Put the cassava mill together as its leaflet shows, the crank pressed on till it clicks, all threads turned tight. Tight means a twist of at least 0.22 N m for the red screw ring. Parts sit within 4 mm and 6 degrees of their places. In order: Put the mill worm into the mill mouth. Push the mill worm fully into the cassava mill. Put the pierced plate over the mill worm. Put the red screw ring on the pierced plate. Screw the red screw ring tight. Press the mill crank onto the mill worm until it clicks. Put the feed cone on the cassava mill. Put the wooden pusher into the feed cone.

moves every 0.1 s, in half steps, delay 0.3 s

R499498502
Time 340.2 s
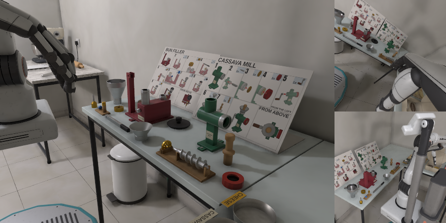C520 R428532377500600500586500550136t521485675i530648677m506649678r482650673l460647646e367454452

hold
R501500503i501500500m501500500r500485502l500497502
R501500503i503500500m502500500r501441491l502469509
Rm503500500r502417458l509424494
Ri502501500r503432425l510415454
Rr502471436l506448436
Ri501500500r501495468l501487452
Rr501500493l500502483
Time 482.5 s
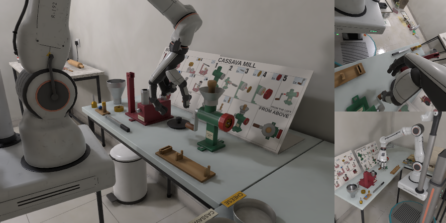C520 R501573468535594494412534533070t521521677i533612678m509612678r486557594l469555585e438453410

R423482437
R428484441
R456492462
hold
hold
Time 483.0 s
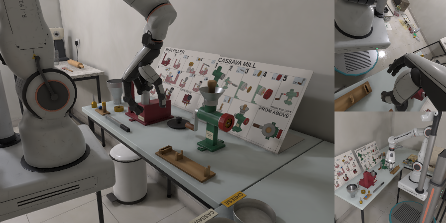C520 R481568452535594495412534533070t521521677i533612678m509612678r486557594l469555585e415453393

R502500501
hold
hold
hold
hold
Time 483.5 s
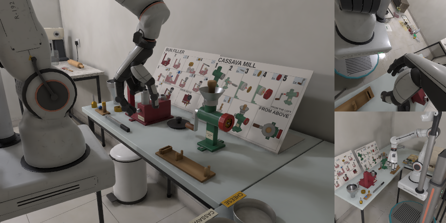C520 R479568450534594494412534533070t521521677i533612678m509612678r486557594l469555585e414453392

hold
hold
hold
hold
hold
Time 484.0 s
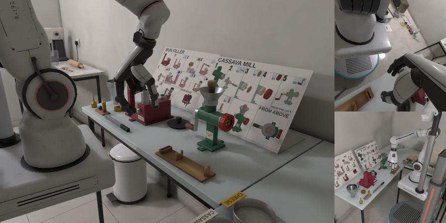C520 R479568450533594494412534533070t521521677i533612678m509612678r486557594l469555585e414453392

hold
hold
hold
hold
hold
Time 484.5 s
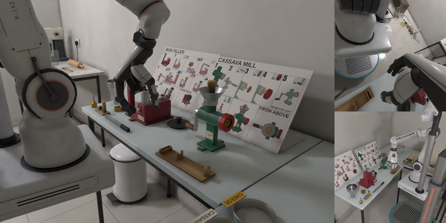C520 R479568450533594494412534533070t521521677i533612678m509612678r486557594l469555585e414453392

done
